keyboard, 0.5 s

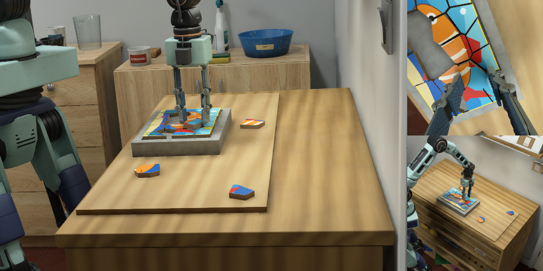R -53 405 1533, 0 100 0, 96 0 -29, 43. Base. Camera 491, -2 29 96, 100 7 0

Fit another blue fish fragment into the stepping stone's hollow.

> f8 x9
